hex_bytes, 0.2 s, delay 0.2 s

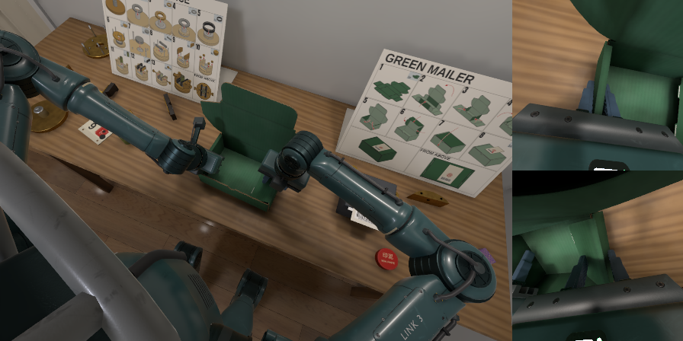R 64 592 245, -16 98 9, 88 19 -43, 38. L -106 626 342, 25 85 47, 89 0 -46, 15. Base. Camera 648, 3 90 43, 100 -3 0

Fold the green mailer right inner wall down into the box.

7FB80189B7808077FEAF0800800800800800800DDB800800800
